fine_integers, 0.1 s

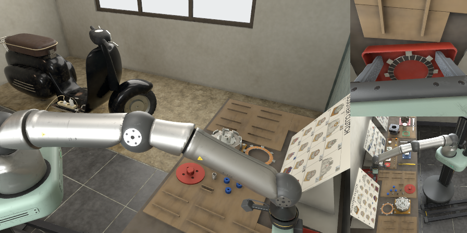R 683 -413 799, 13 -11 -98, 66 75 0, 104. Base. Camera 289 -692 1506, 28 78 -56, 94 -35 -3
68259,-41251,79879,10422,27879,-919,10398,0,0,0

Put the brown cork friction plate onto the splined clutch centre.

68319,-41226,82133,10409,27870,-933,10398,4,-2,-1
